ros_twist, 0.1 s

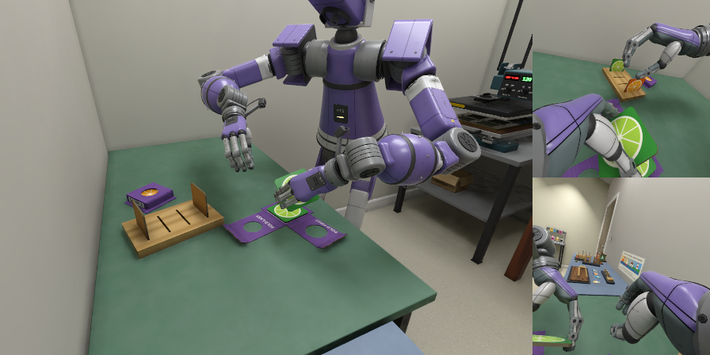R 528 -58 201, 18 46 -87, 86 36 37, 24, tips 15 27 124, 21 66 125, 4 66 125, -13 67 122. L 448 41 124, -58 -51 -64, -78 58 24, 94, tips 16 7 124, 21 -104 125, 4 -100 126, -12 -101 121. Base. Camera 1069 348 491, -75 -49 -44, -55 84 0

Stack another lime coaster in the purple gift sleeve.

right_twist: {linear: {x: 0.146, y: -0.174, z: -0.045}, angular: {x: -0.17, y: 0.31, z: -0.55}}
right_gripper: {position: 0.024}
right_thumb: {thumb_x: 0.000, thumb_y: 0.000, thumb_z: 0.000}
right_index: {index_x: 0.000, index_y: 0.000, index_z: 0.000}
right_middle: {middle_x: 0.000, middle_y: 0.000, middle_z: 0.000}
right_ring: {ring_x: 0.000, ring_y: 0.000, ring_z: 0.000}
left_twist: {linear: {x: -0.045, y: -0.046, z: -0.054}, angular: {x: 0.41, y: -0.42, z: 0.16}}
left_gripper: {position: 0.079}
left_thumb: {thumb_x: 0.000, thumb_y: 0.000, thumb_z: 0.000}
left_index: {index_x: 0.000, index_y: 0.000, index_z: 0.000}
left_middle: {middle_x: 0.000, middle_y: 0.000, middle_z: 0.000}
left_ring: {ring_x: 0.000, ring_y: 0.000, ring_z: 0.000}
cmd_vel: {linear: {x: 0.000, y: 0.000}, angular: {z: 0.00}}
